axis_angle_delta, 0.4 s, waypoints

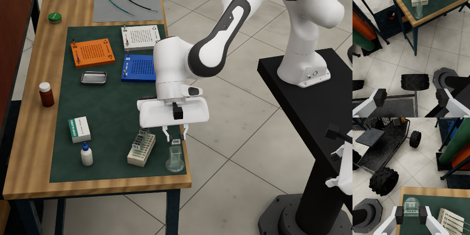R 718 94 124, 8 70 -71, 99 -12 -1, 24. L 403 385 227, 52 -33 -79, -61 -79 -7, 80. Camera 996 963 1080, -22 -69 -69, -96 27 3

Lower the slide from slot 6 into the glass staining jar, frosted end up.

right position: 0.0 0.0 -1.0; gripper: 1.6
left position: 0.0 0.0 0.0
